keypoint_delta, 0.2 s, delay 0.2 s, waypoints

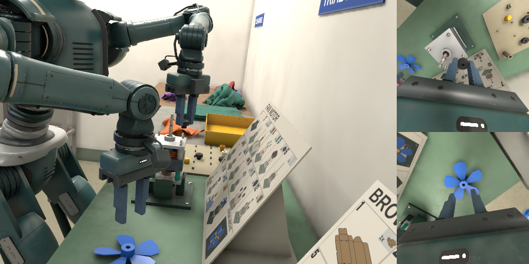R -90 324 579, 1 100 1, -60 1 -80, 36. L -12 219 891, 0 100 0, 74 0 67, 25. Base. Camera 421, 3 27 96, 99 -11 0

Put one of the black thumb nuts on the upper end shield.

R500500501500500501501500500 L500520499482500486518500518 B500500500
